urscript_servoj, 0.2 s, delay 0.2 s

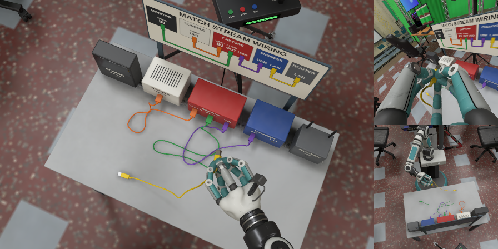R joints 29 2 109 76 74 60, 598 -31 451, 60 74 -31, -3 -37 -93, 9, tips 0 -12 141, 8 -4 139, 7 8 140, -5 14 142, -12 -9 143. Torso joints 664. Base. Camera 386 -43 1403, 27 13 -95, 43 -90 0
servoj([0.5098, 0.0376, 1.9098, 1.3317, 1.2996, 1.0473])
rq_move(240)
set_thumb([0.000, -0.012, 0.141])
set_index([0.008, -0.004, 0.139])
set_middle([0.007, 0.008, 0.140])
set_ring([-0.005, 0.014, 0.142])
set_little([-0.012, -0.009, 0.143])
set_torso([0.664])
set_base([0.000, 0.000, 0.0000])

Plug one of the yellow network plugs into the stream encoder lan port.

servoj([0.5715, 0.2332, 1.8819, 1.4069, 1.2556, 1.0525])
rq_move(255)
set_thumb([0.000, -0.007, 0.138])
set_index([0.003, -0.001, 0.135])
set_middle([0.001, 0.001, 0.134])
set_ring([-0.001, 0.000, 0.134])
set_little([0.000, 0.001, 0.134])
set_base([0.000, 0.000, -0.0001])
